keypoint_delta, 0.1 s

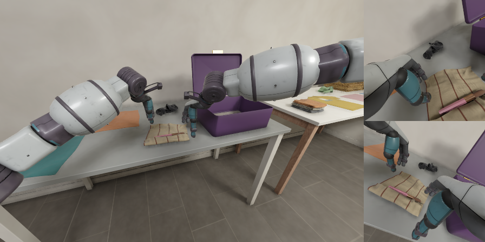R 35 325 563, -14 99 -3, -25 0 97, 119, tips 22 -12 152, 30 126 154, 6 129 154. L -166 314 636, 13 99 4, 24 1 -97, 42, tips 21 -27 153, 30 -89 154, 6 -89 154. Base. Head -16 28. Camera 1212, 0 47 88, 100 0 0

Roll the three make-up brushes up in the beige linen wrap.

R497500507499500517509500486t500509501i500490500m500490500 L500501493495501508500502487t500495499i500504499m500502499 B500500500
